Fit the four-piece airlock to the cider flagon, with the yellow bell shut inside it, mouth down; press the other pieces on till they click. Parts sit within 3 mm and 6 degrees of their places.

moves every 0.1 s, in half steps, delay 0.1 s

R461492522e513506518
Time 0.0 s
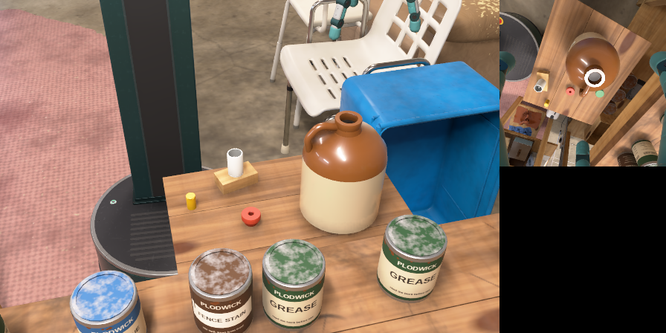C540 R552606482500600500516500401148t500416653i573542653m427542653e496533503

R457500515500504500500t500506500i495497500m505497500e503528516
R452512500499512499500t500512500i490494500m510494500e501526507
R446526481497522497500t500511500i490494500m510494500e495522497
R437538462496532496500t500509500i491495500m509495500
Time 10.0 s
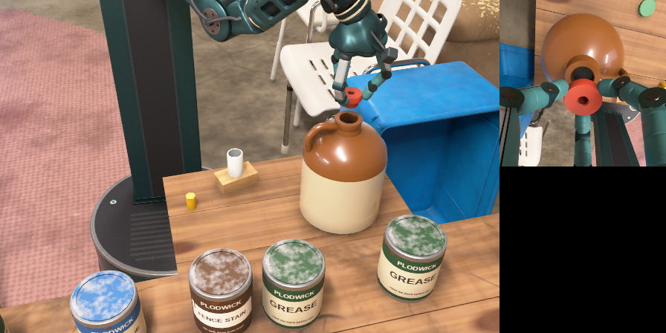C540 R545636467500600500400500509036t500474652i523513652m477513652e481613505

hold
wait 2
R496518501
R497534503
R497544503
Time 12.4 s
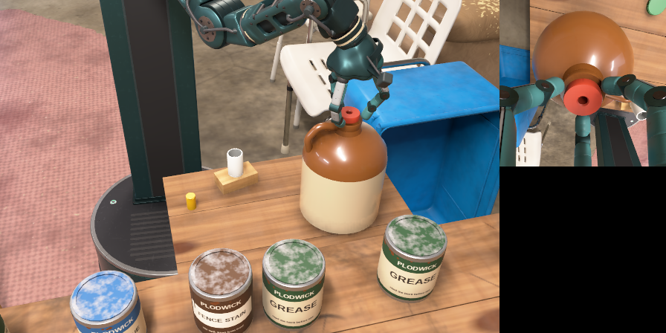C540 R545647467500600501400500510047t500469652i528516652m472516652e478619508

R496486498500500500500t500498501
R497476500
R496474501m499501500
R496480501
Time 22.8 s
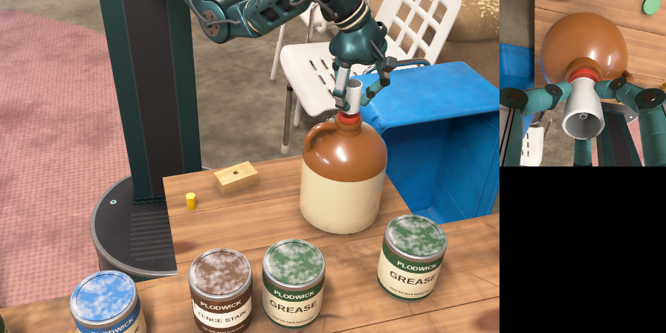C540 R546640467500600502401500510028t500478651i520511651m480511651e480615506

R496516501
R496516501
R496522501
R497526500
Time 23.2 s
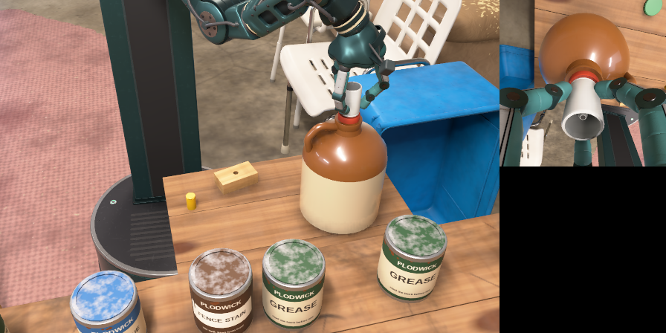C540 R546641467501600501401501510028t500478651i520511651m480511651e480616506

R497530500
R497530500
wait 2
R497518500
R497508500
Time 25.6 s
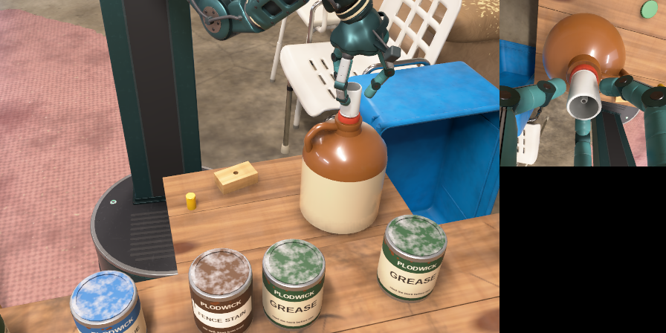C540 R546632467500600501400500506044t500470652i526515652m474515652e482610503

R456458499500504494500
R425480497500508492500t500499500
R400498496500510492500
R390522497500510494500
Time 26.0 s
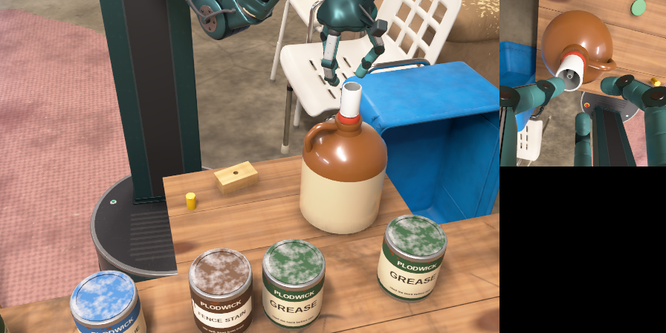C540 R535624467505600500401505510045t500469652i527515652m474515652e475615501

R394540498500508497500
R400558499500508500500
R405566499501508501500
R409572501503506503500
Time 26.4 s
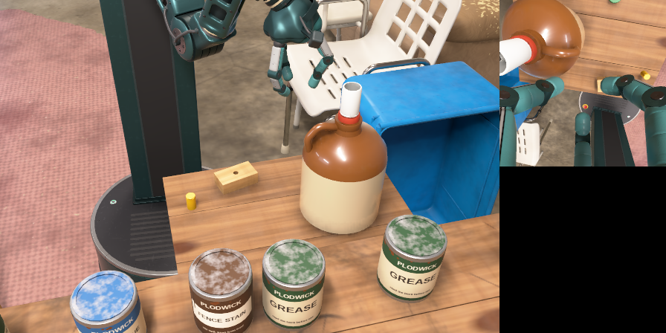C540 R516631466507600499401507515045t500468652i527515652m474515652e464625503

R412576501501504504500
R415580501501504504500
R416580502503504506500
R419580503503504506500
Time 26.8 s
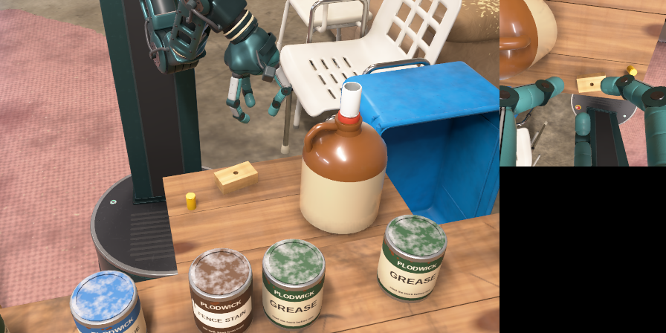C540 R498646467505600499402505519046t500468652i527515652m474515652e451636511

R422580503
R420582504501502504500
R420584504501502504500
R423586501500502503500
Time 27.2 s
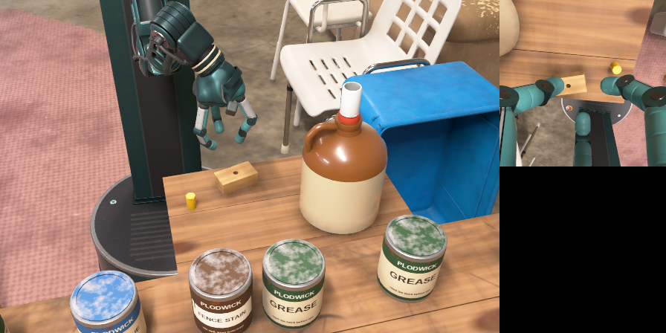C540 R480665468502600500402502521046t500468652i527515652m474515652e438645524

R429588502500502503500
R440586502
R453580502
R470562500
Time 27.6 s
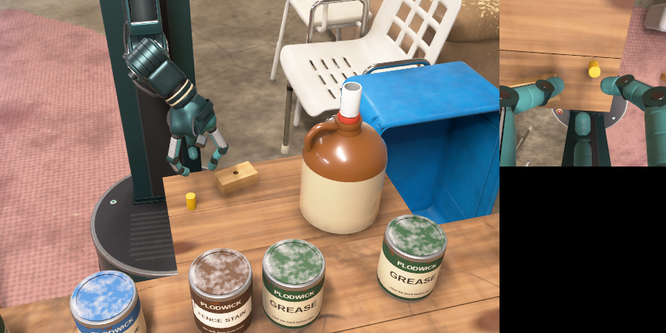C540 R467682469501600501402500522046t500468652i527515652m474515652e433649533

R484544501
R493524498
hold
hold
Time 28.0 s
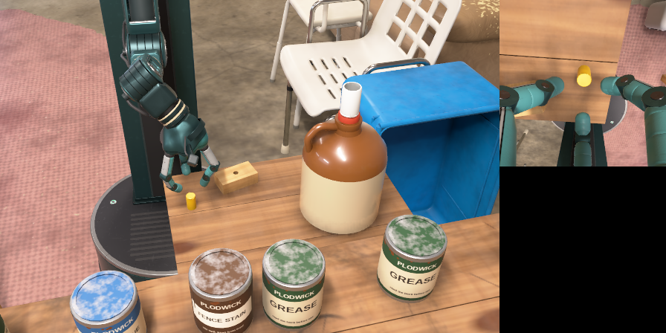C540 R464690469500600501402500522046t500468652i527515652m474515652e432649535

hold
hold
R497516500500502500500
R497532500
R496542501
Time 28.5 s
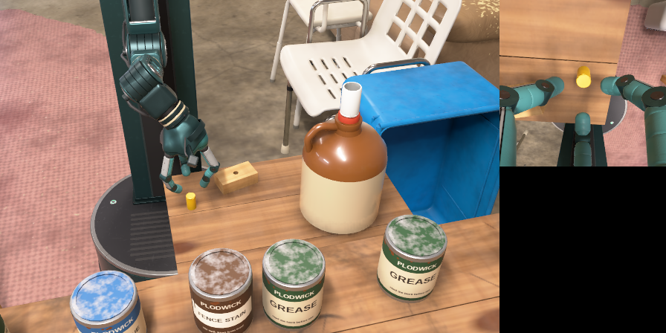C540 R464691469500600500403500523046t500468652i527515652m474515652e432649535

R496542498
R496538498
R496530498
R497518500
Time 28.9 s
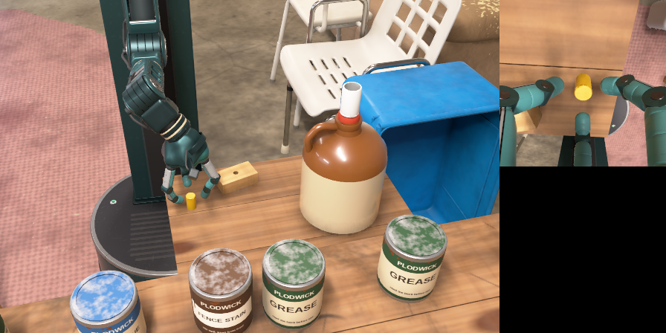C540 R464700469500600500403500523046t500468652i527515652m474515652e432650537

hold
hold
hold
Rt500505500i495497500m505497500
Rt500510500i491495500m510495500
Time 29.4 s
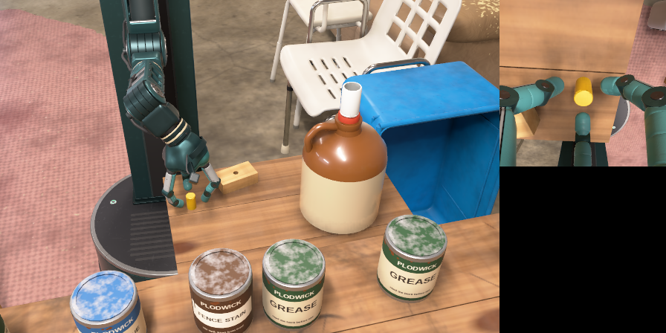C540 R464701469500600500403500523045t500468652i527515652m474515652e432650537

Rt500511500i490494500m510494500
Rt500511500i489494500m511494500
Rt500510500i494496500m505497500
Rt500504501i495497500m505497500
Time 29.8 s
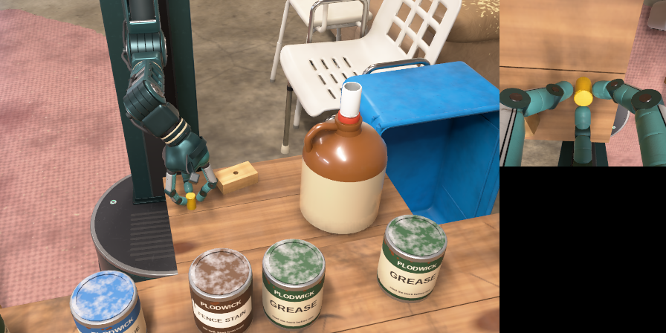C540 R464701469500600500403500523022t500480652i517510653m484509653e432650537

Rt500501499i496498498m504498498
Rt500503497i492495495m508495495
Rt500506496i490495494m510495494
Rm508495496
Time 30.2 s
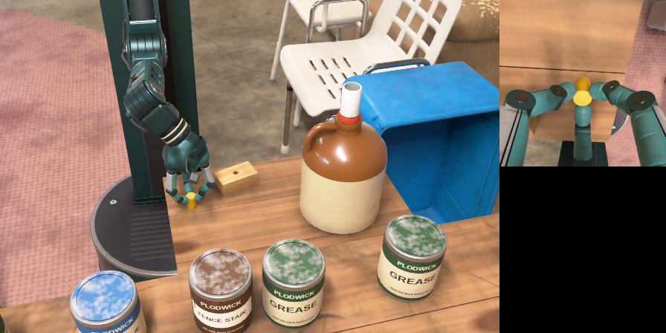C540 R464701469500600500403500523017t500482652i514508652m486508652e432650537

R499492499i492495496
R499474499
R507448496
R521426497
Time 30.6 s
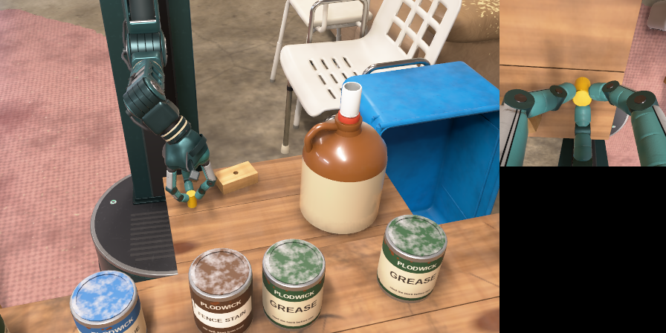C540 R464698469500600500403500523016t500483652i514508652m486508652e432650537

R540412497
R555412496
R564414494
R568418492
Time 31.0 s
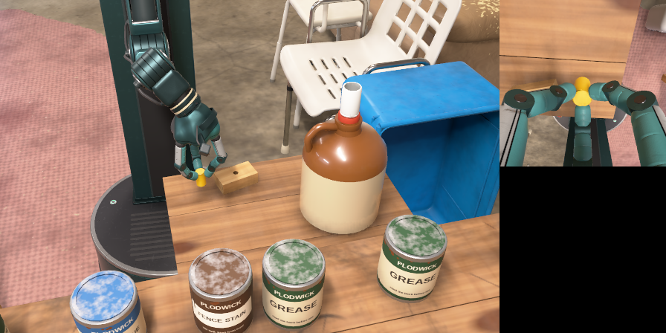C540 R472681468500600500403500523016t500483652i514508652m486508652e435648531

R571418493
R571420493
R573418494
R573420494
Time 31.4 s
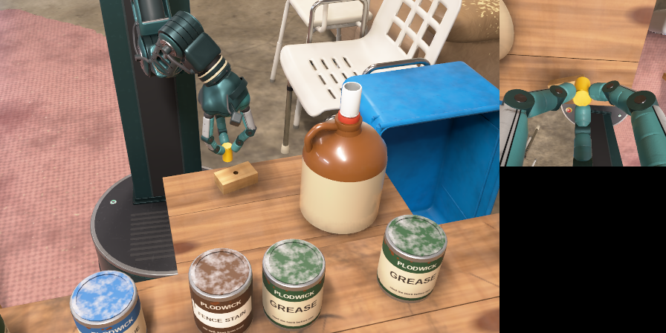C540 R489661467500600500403500523016t500483652i514508652m486508652e446641517

R573420494
R571420495
R571420495
R574420496500500497500
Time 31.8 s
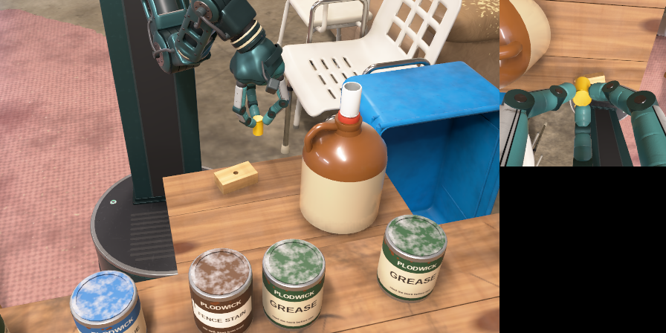C540 R505644466500600500403500523016t500483652i514508652m486508652e459631507

R575422497
R577424499
R578430500
R585436502
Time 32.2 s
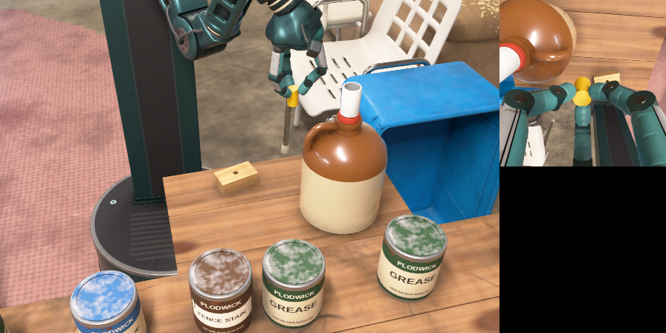C540 R522627465500600500403500523016t500483652i514508652m486508652e473618501

R586448503
R585464505
R568486507i493495496m507495496
R545504505i493494496m507495496
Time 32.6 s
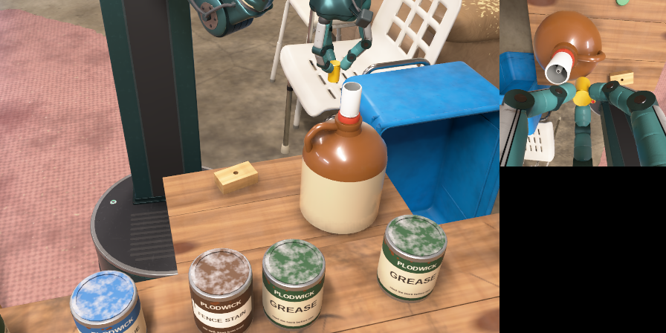C540 R538618466500600500403500523016t500483652i514508652m486508652e482607501

R521514503i493494496m507495496
R506508500500500500500i493494496m507495496
Ri493494496m507495496
Ri493494496m507495496
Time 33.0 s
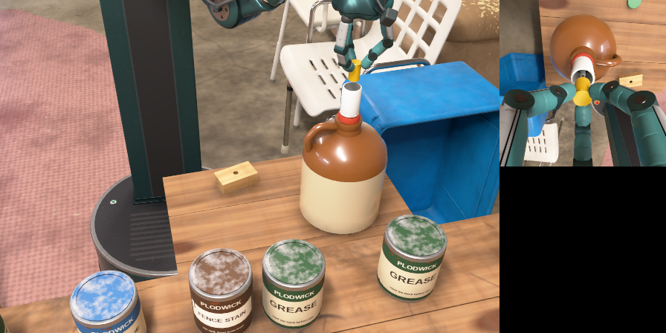C540 R545619467500600500403500523016t500483652i514508652m487508652e486605502

Ri493494496m507495496
R494510500i493494496m507495496
R494524500i493494496m507495496
R494536500i493494496m507495496
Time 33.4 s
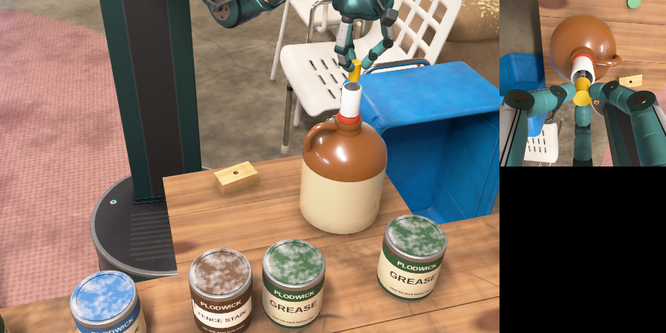C540 R545620467500600500403500523016t500483652i514508652m487508652e485605503

R494538500i493494496m507495496
R496534501i493494496m507494496
R496528501i493494496m506494496
R496518501i493494496m506494496
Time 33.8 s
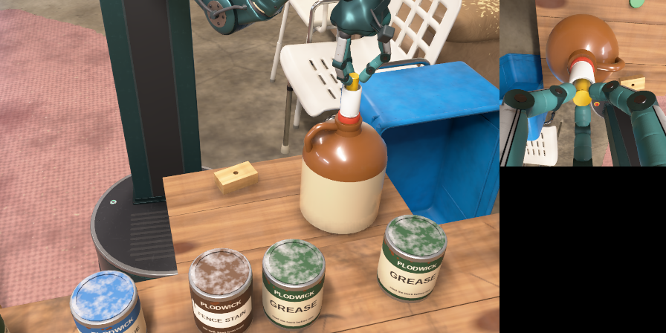C540 R545627467500600500403500523016t500483652i514508652m487508652e484610504

Ri493494496m506494497
Ri493494496m506494497
R496502498i493494496m506494497
Ri493494496m507494496
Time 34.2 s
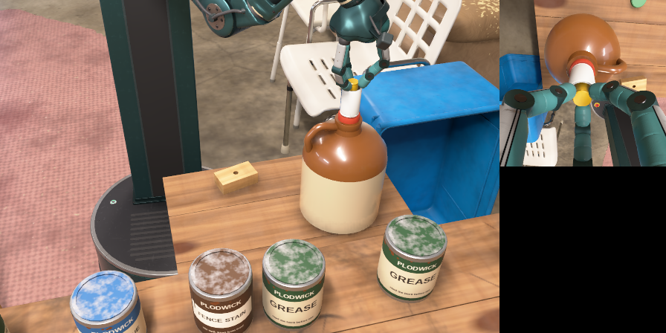C540 R545629467500600500403500523016t500483652i514508652m486508652e483611505

Rt500507497i493494496m507494496
Rt500506497i494494496m506494496
Rt500503499i497497499m503497499
R496500501500498500500t500499500i500500501m500500501
Rt500499500i501500500m499501500
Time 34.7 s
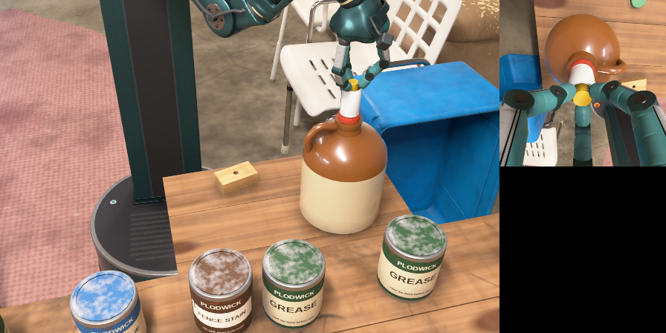C540 R545629467500600500403500523017t500482652i514508652m486508653e483611505

R496502501500498500500t500498500i501501500m498501500
R496502501500498500500t500498500i502501499
Rt500497500i503502499m497502500
R497502500501498499500t500491500i508505500m489506500
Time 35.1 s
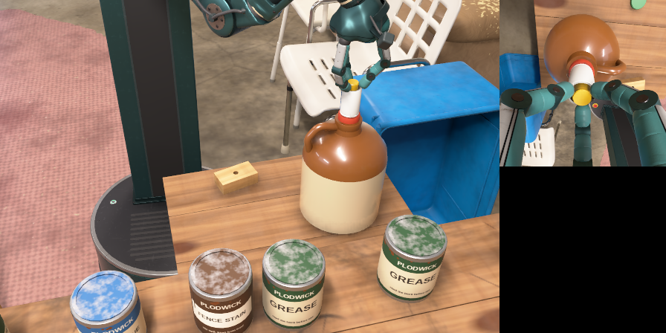C540 R545629467499600500402500521022t500479652i517510652m485509652e483611505

Rt500486500i512507500m482510499
Rt500484500i514508500m483510499
Rt500490500m490506500
Rm496502501
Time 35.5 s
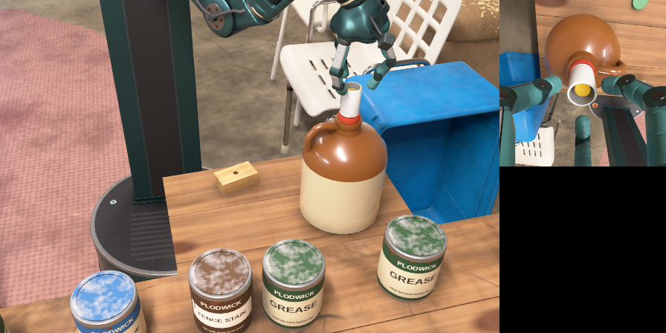C540 R545629467500600500402500520055t500464652i529517652m468518652e483611505

hold
R493488498
R490474495500502500500
R474472477501508499500
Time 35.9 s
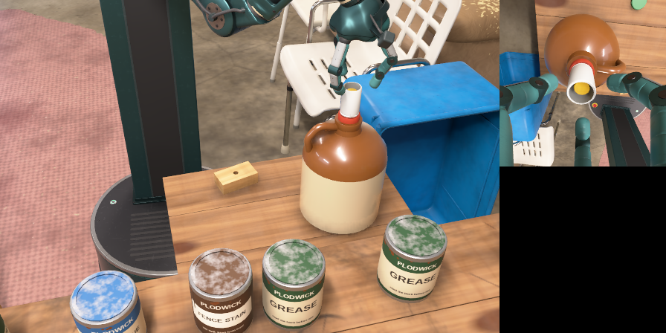C540 R545627466500600500402500520061t500461652i533519652m466520653e483609504

R453482456503514500500
R438506437503520500500
R435532424503524500500
R439556423501526499500
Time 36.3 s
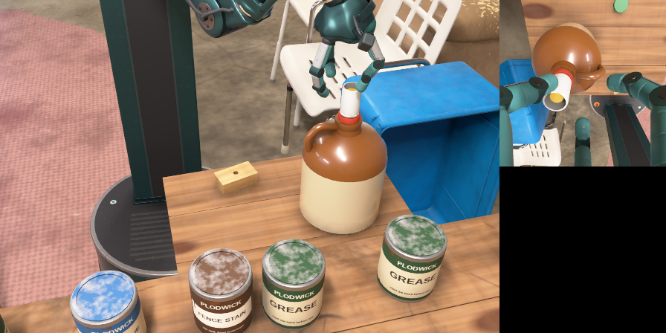C540 R534627455500600502406499533061t500461652i533519652m466519653e477609498

R446566425499526499500
R453574429497526500500
R456578432497526500500
R458582435497528500500
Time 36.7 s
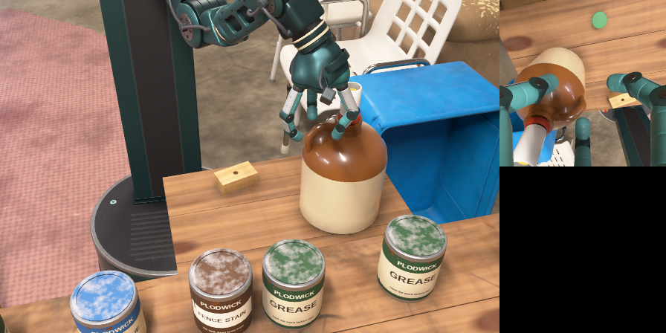C540 R525640441500600501412500548061t500461652i533519652m466519653e471613496

R458584438497528500500
R462582445497526500500
R467578454497522500500
R478564469499516499500
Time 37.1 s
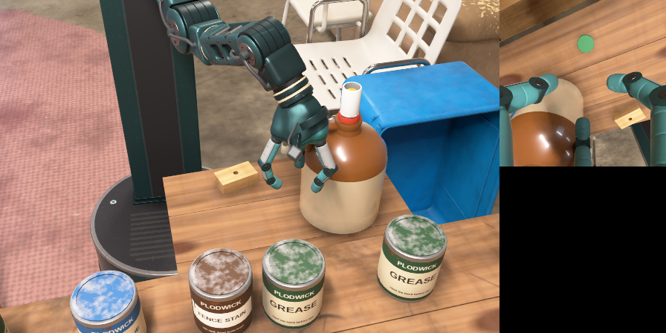C540 R517659428500600500424500565061t500461652i533519652m466519653e465615493

R487546485
R495526497500504500500
R496512501499502501500
hold
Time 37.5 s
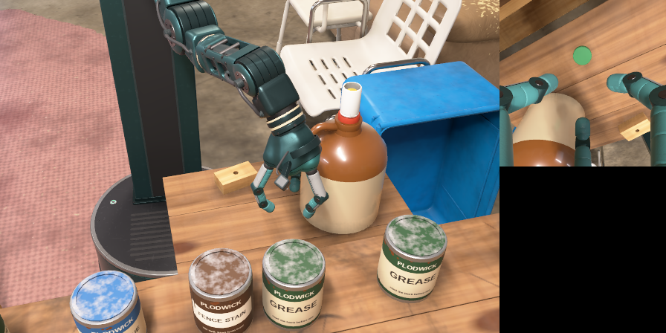C540 R516665425500600500427500569061t500461652i533519652m466519653e464615493

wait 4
R497500503
hold
hold
hold
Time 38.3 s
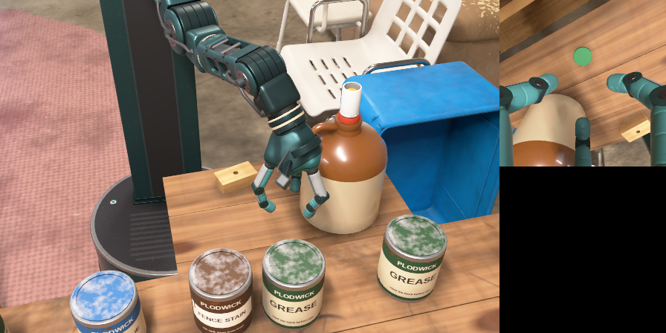C540 R516665425500600500427500568061t500461652i533519652m466519653e464615493

R496506501
R496518501e523500501
R497532503e524518500
R497546503e523530501
R496554501e523530501
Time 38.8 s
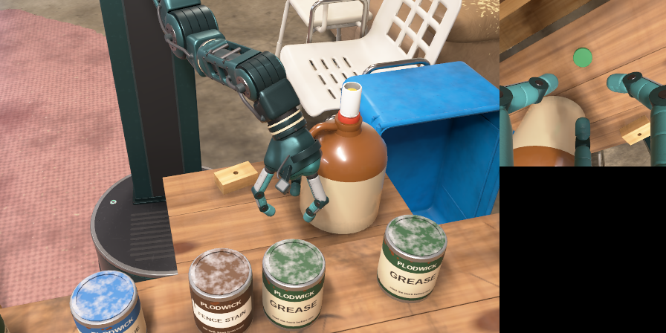C540 R516670426500600500427500568061t500461652i533519652m466519653e465621493

R496556501e523528501
R496550501e523528501
R496546501e523528501
R496546501e523528501
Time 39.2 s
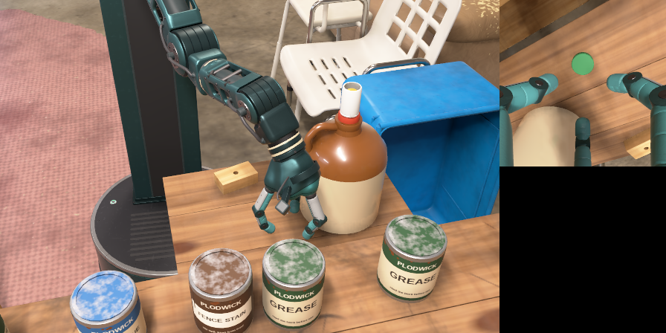C540 R516680425500600500427500568061t500461652i533519652m466519653e465628493

R497546503e523528501
R497544503e523528501
R496542501e523528501
R496538501e521528500
